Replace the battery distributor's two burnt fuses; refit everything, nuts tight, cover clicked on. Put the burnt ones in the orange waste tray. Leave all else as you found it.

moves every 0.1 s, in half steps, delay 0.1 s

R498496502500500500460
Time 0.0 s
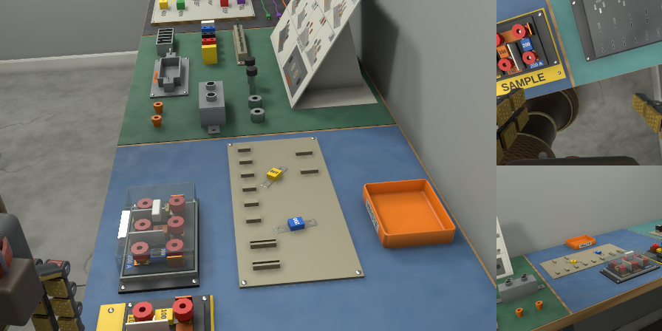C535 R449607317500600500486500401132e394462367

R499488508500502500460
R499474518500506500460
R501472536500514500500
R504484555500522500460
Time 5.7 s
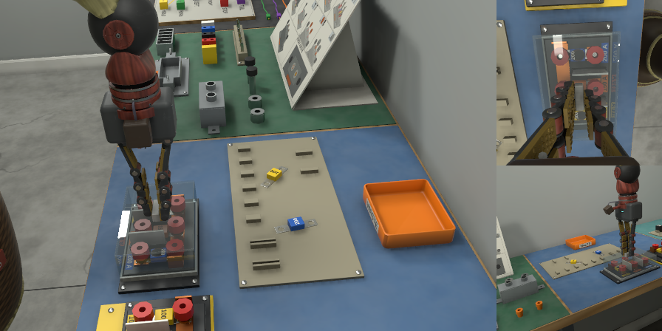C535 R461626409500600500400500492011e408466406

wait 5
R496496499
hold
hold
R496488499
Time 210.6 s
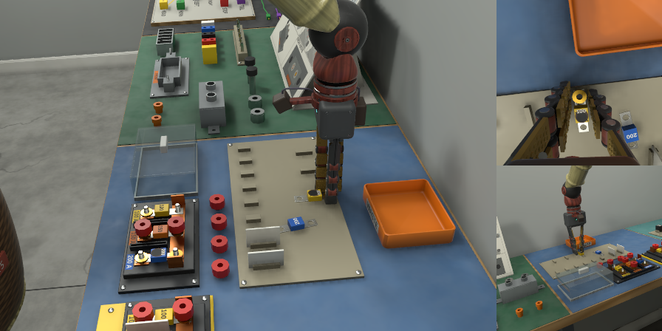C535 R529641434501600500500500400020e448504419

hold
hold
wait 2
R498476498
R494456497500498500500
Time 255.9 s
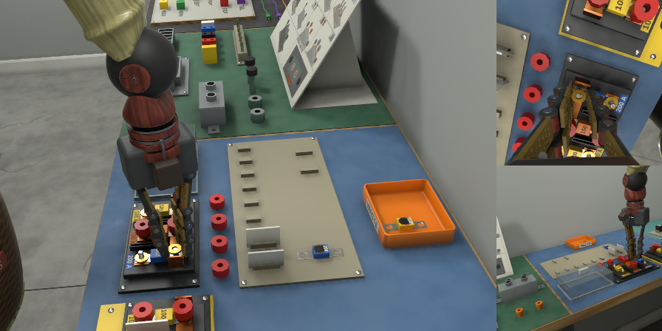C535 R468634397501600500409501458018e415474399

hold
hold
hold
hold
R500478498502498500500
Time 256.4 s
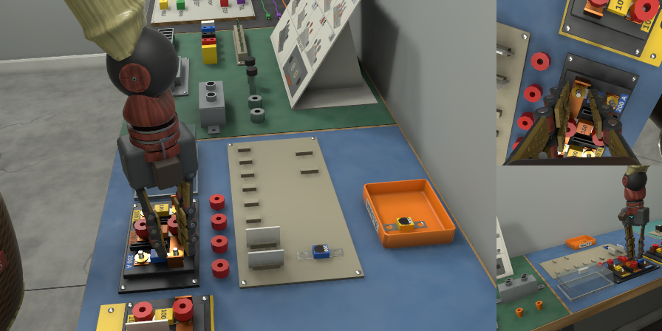C535 R468634397501600500409501458026e415474399

R506458499502494500500
R526454500500484500500
R544464500500470502500
R566480502500458500500
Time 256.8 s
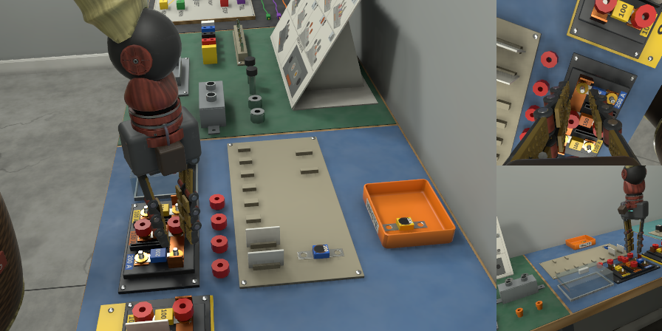C535 R470628397501600500412501453025e412471399

R579494501500450500500
R587500503500442500500
R593500502500438498500
R595500502500438498500
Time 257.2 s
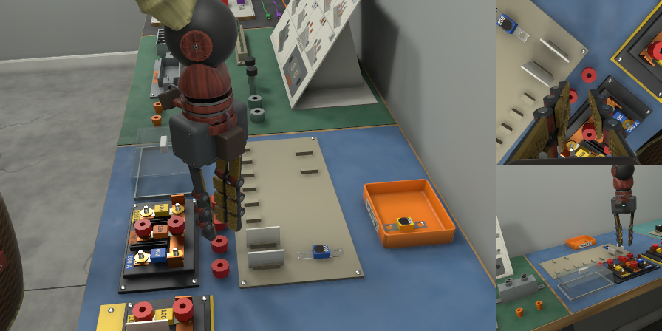C535 R487626398500600500435500424025e421475400

R595500502500438498500
R592498504500440498500
R585500502500444498500
R570508502500454498500
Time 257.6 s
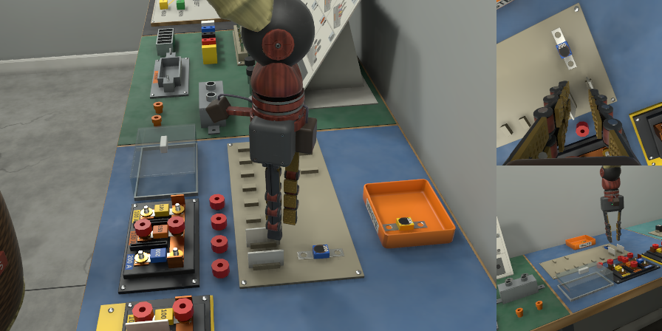C535 R509627398499600500477500403025e433484400

R554518502500464498500
R532530501500478498500
R512536498501490496500
R500524498500496498500
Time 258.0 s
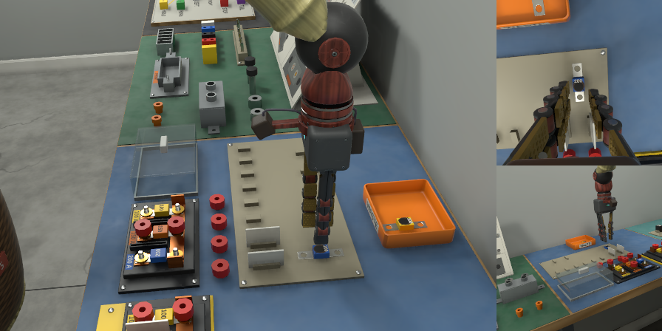C535 R521631399499600500504500400026e441493400

hold
R498496500500500498500
R496496499
hold
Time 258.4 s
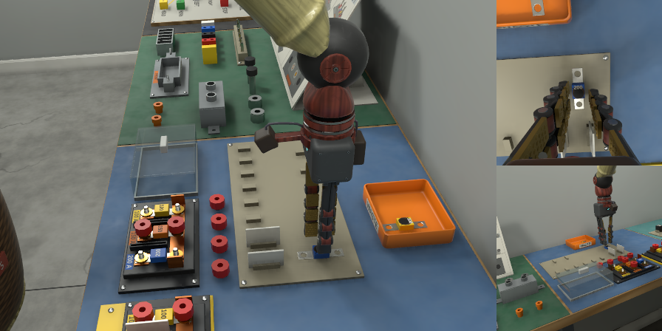C535 R522635399500600500506500400025e442495400

R498498498
R498506498
R498516500
R496520499
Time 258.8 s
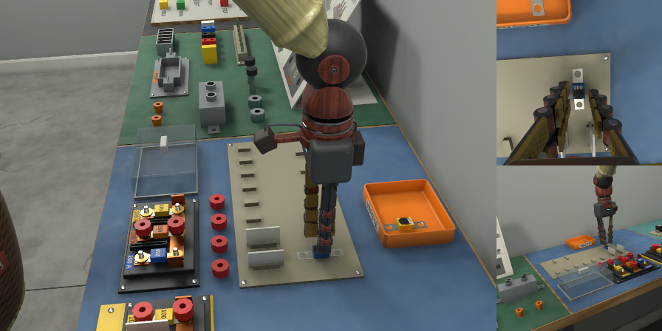C535 R522635399500600500506500400026e443495400

R498516500
R498506500
R496500499500498500500
hold
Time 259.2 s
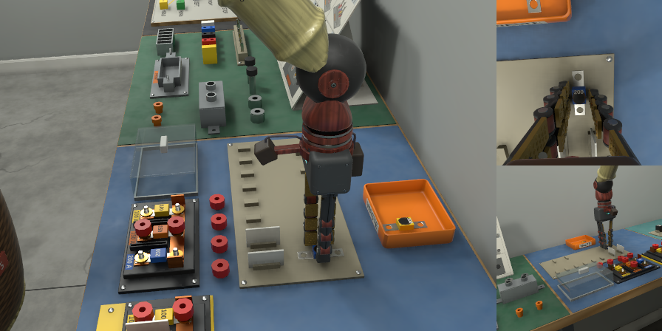C535 R522640399500600500506500400025e444498400

R498496498500500500486
hold
hold
hold
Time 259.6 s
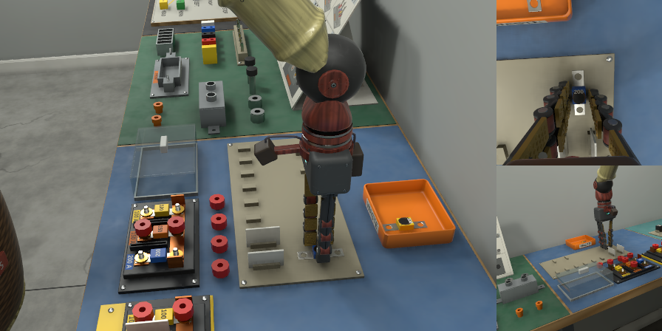C535 R522639399500600500507500400025e444498400

hold
hold
hold
hold
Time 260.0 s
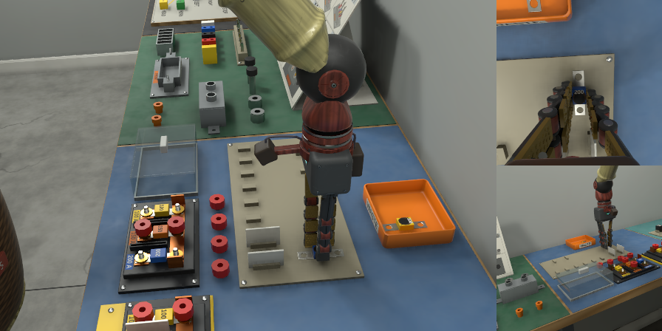C535 R522640399500600500507500400018e444498400

hold
hold
R500478502
R505458505
R524446518
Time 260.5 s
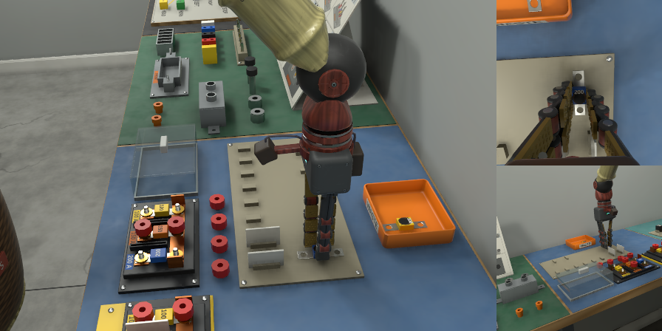C535 R522638399500600500507500400018e444497400

R542450532
R564468548500498500500
R577486556
R584494563
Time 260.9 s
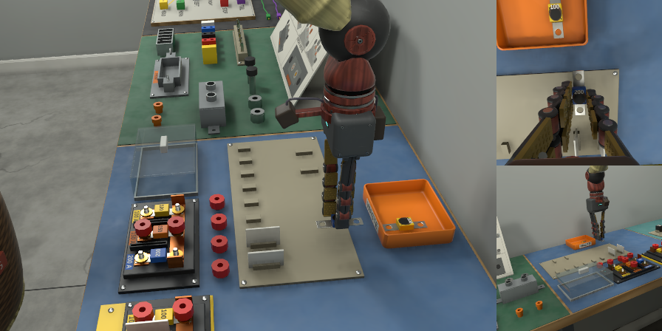C535 R531629406500600500507500400018e446497404

R588492563
R575490555501498496500
R554494544
R534504527
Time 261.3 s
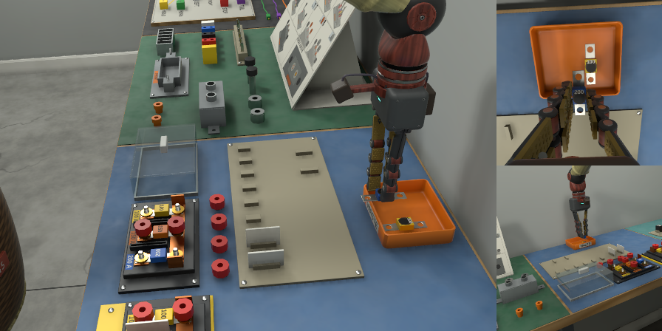C535 R550628420499600500508500400018e455511411

R520514515
R509512505
hold
hold
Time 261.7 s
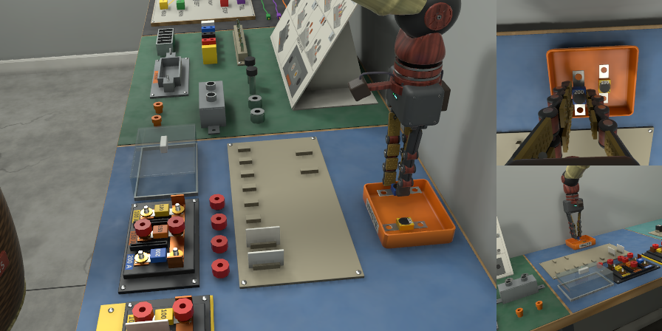C535 R556631424500600500508500400018e458519413

R494496499
hold
hold
R500512498
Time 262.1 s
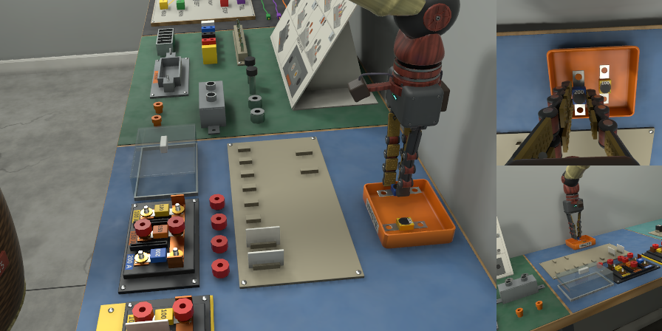C535 R556631424501600500508500400018e458519413

R500526498
R498534500
R500530500
R498522500
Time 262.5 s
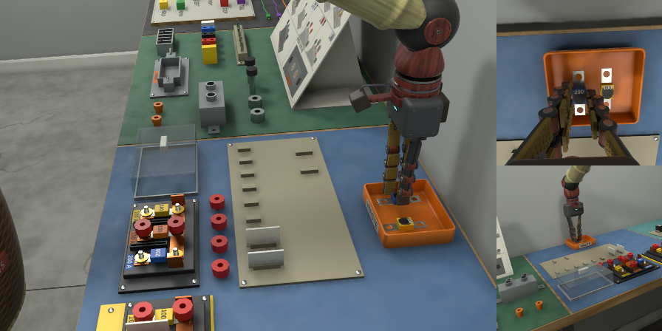C535 R556636424500600500508500400018e460523414

R496516499500500500510
R496504497500500500507
hold
hold
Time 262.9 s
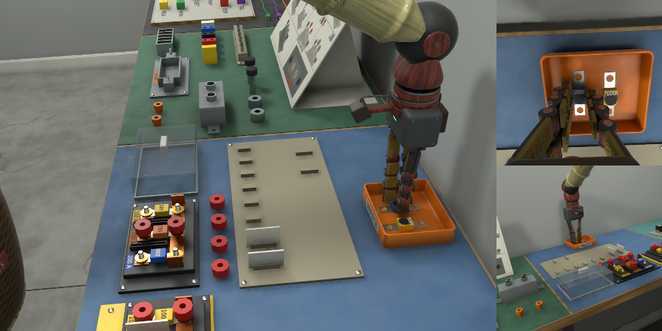C535 R557640425500600500508500400018e460526414

hold
hold
R496494499
hold
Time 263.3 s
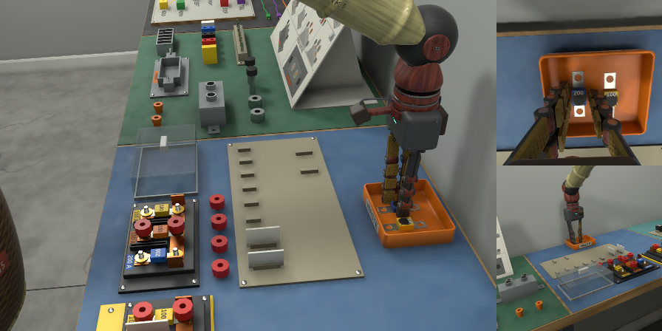C535 R557641424500600500508500400025e461526414

hold
hold
R494476497
R490456499500496500506
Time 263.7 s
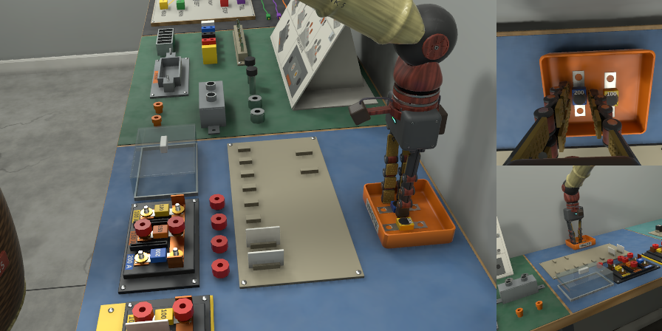C535 R556640425500600500508500400025e460526414

R474440500500486500500
R451442501502476500500
R433458502502468500500
R421478504500460500500
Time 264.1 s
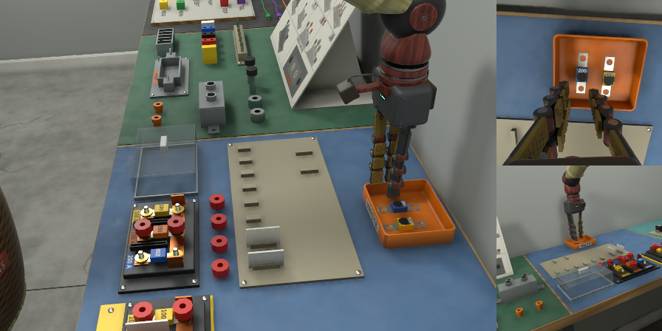C535 R550629425501600501521500402029e456514414

R408490507500452500500
R402490506500448502500
R396490505500446502500
R396490505500446502500
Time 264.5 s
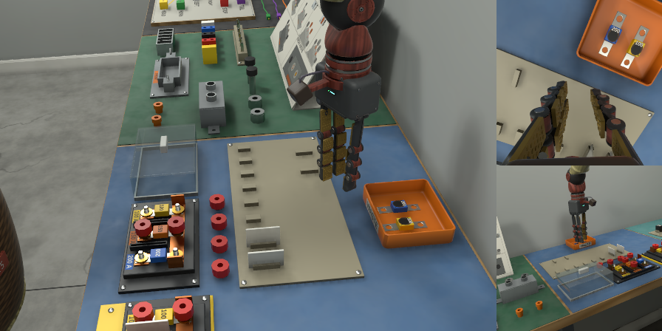C535 R530628427501600500555500416031e445498414

R396490505500446502500
R396492507500446502500
R396492507500446502500
R398492505500446502500
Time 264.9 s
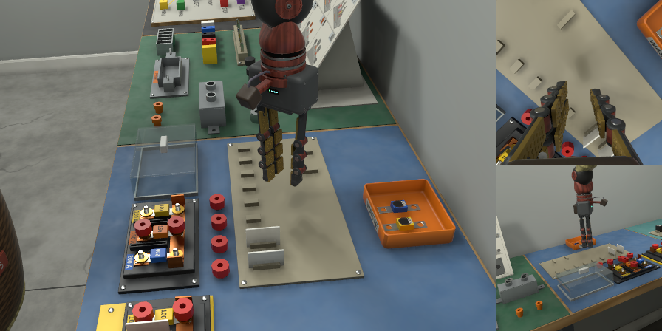C535 R507626428501600500584499446031e433485415

R404492504500450502500
R415496504500456502500
R429514504500462502500
R443534504502470502500
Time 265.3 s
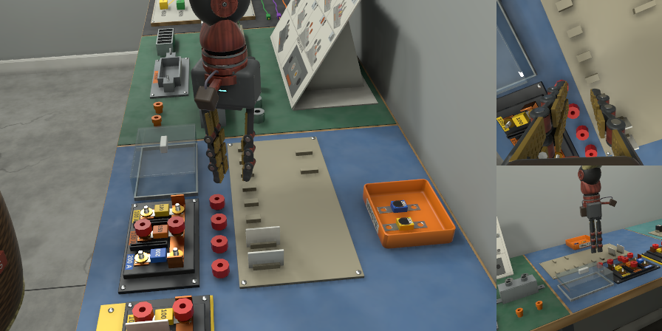C535 R488626430501600500598499479031e421476416

R465544501502482500500
R484540500500492500500
R494522499
hold
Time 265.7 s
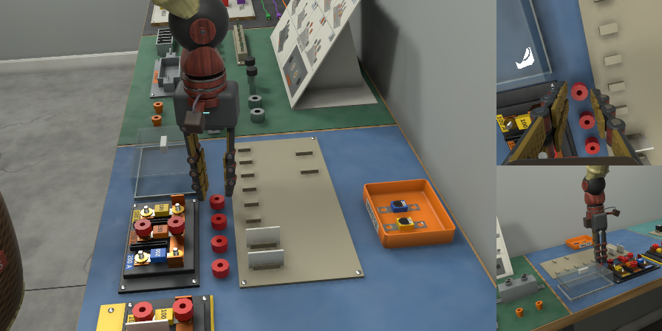C535 R481635430501600500600499491031e422479417

hold
hold
R498504498
R500514498
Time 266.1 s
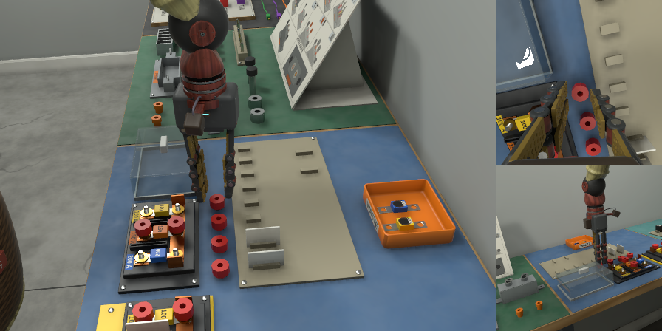C535 R481635430501600500600499491031e422479417

R499518496
R499514496
R496506497
hold
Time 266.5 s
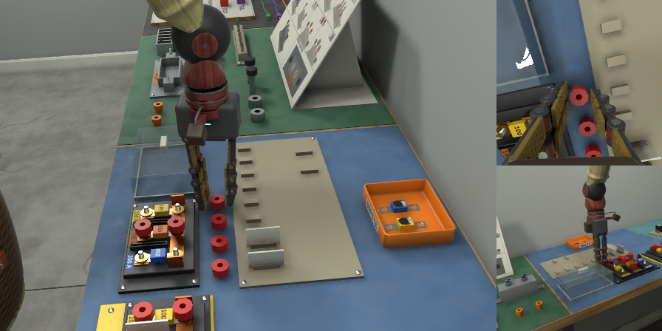C535 R481639430500600500600500491031e424482417

hold
R498496498500500500488
hold
hold
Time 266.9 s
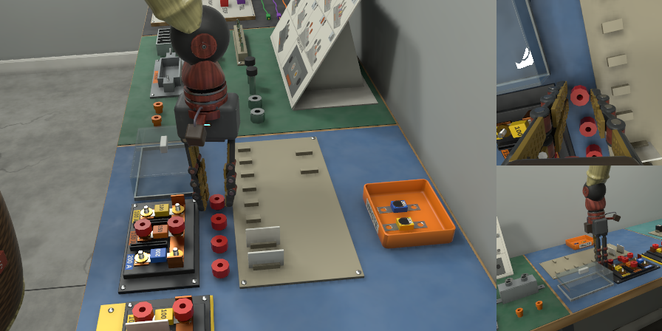C535 R481639430501600500600500491031e425482417

R498496500
hold
hold
hold
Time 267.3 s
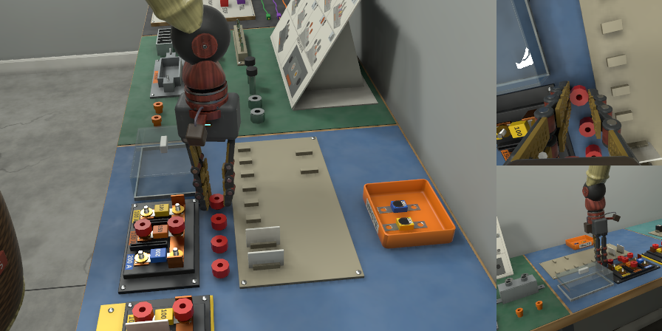C535 R481639430500600500600500491024e425482418

R498496498500500500494
hold
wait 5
R496476497
R494456497500496500500
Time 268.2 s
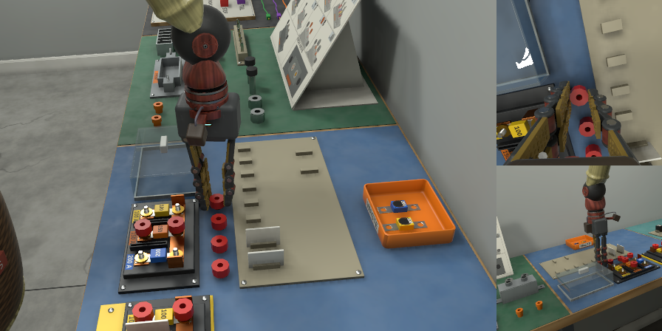C535 R481639430500600500600500491024e425482418

R485440494500480500500
R469442489500462500500
R458460486500446500500
R450482485500434500500
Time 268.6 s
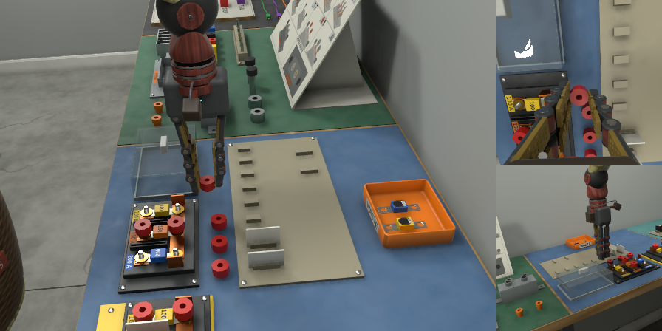C535 R477628429501600500599499511024e417474416

R444496482500422502500
R438498481500414502500
R436498480500410500500
R438496479500414500500
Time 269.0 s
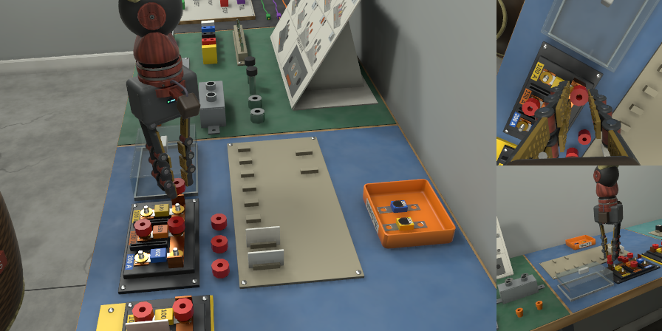C535 R465627425501600500576499565024e410470414

R446496482500426502500
R458500486500442502500
R473510490500460500500
R485516494500476500500
